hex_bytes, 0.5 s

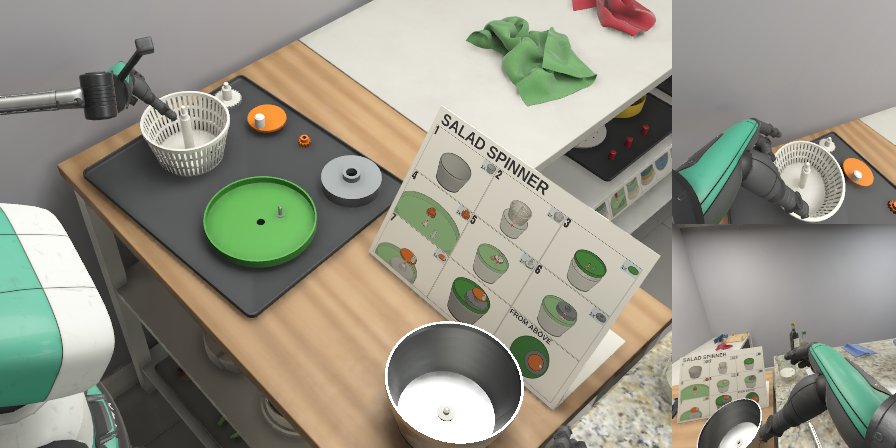R 190 792 363, 3 62 79, 91 -34 23, 96, tips 15 -12 123, 21 106 124, 4 106 125, -13 107 122, -28 104 102. L -316 964 1130, 47 79 39, 60 4 -80, 72, tips 15 12 123, 16 -105 124, 6 -44 75, -10 -40 66, -21 -39 60. Base. Camera 2035, 1 76 65, 100 -1 0

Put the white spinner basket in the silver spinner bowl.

8008008008008008000008008008008008008008008008008008008008008008007277407D983C7EA75940D800800800800800800800800800800800800800800800800800800
